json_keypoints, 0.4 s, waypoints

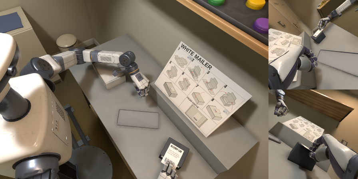R 527 -231 77, 69 55 -47, 37 30 88, 5, tips 15 36 124, 24 56 126, 7 57 125, -10 40 66, -21 39 59. L 515 159 161, 6 -16 -99, -37 92 -17, 3, tips 15 -38 124, 23 -56 125, 6 -56 125, -10 -40 66, -22 -39 59. Base. Camera 309 -341 997, 18 54 -82, 95 -31 0
{"right": {"points": [444.7, -297.3, 133.1, 522.8, -234.8, 65.6, 531.9, -227.4, 87.6], "thumb": [15.4, 36.4, 124.4], "index": [24.2, 56.0, 125.8], "middle": [6.8, 56.7, 125.2], "ring": [-9.9, 40.4, 65.9], "little": [-20.9, 39.4, 59.5]}, "left": {"points": [507.9, 178.5, 279.0, 511.0, 169.8, 158.8, 519.4, 148.8, 162.7], "thumb": [15.2, -37.7, 124.5], "index": [23.4, -55.6, 125.1], "middle": [6.2, -55.7, 124.7], "ring": [-9.9, -40.3, 65.9], "little": [-21.5, -39.4, 59.4]}, "base": [0.0, 0.0, 0.000]}

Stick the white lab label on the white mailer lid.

{"right": {"points": [444.8, -297.2, 132.3, 523.7, -234.0, 66.9, 531.1, -228.1, 84.6], "thumb": [15.5, 41.3, 123.6], "index": [23.7, 56.1, 124.8], "middle": [6.8, 54.6, 125.0], "ring": [-9.8, 40.4, 65.2], "little": [-21.2, 38.6, 59.7]}, "left": {"points": [508.4, 178.6, 278.5, 511.5, 169.9, 158.3, 519.9, 148.8, 162.3], "thumb": [15.2, -37.3, 123.8], "index": [23.4, -55.8, 125.2], "middle": [6.2, -55.8, 124.8], "ring": [-10.2, -40.4, 66.5], "little": [-21.2, -39.4, 60.2]}, "base": [-0.1, 0.2, 0.000]}
